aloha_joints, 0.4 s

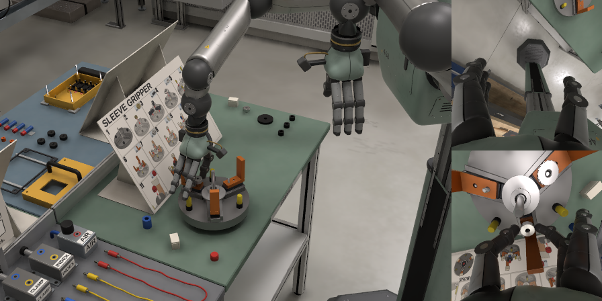R joints 88 18 -111 74 -66 4 101, 597 -104 101, 2 4 -100, 68 73 4, 25, tips 0 -21 145, 23 86 142, 0 21 146, -23 82 144. L joints 133 38 -87 140 -80 44 -73, 311 130 439, 0 0 -100, 0 -100 0, 126, tips 0 76 145, 23 -74 147, 0 -74 147, -23 -74 147. Torso joints 873. Base. Camera 697 1176 1119, -11 -80 -59, -99 14 -1
[2.327, 0.670, -1.516, 2.450, -1.404, 0.776, -1.275, 1.00, 0.000, 0.076, 0.145, 0.023, -0.074, 0.147, 0.000, -0.074, 0.147, -0.023, -0.074, 0.147, 1.532, 0.306, -1.936, 1.291, -1.154, 0.066, 1.759, 0.20, 0.000, -0.021, 0.145, 0.023, 0.086, 0.142, 0.000, 0.021, 0.146, -0.023, 0.082, 0.144, 0.873, 0.000, 0.000, 0.000]

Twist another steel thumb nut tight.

[2.325, 0.669, -1.517, 2.451, -1.403, 0.773, -1.273, 1.00, 0.000, 0.076, 0.145, 0.023, -0.074, 0.147, 0.000, -0.074, 0.147, -0.023, -0.074, 0.147, 1.597, 0.271, -2.064, 1.287, -1.069, 0.174, 1.152, 0.13, 0.000, -0.019, 0.144, 0.023, 0.101, 0.130, 0.000, 0.017, 0.145, -0.023, 0.102, 0.129, 0.874, 0.000, 0.000, 0.000]
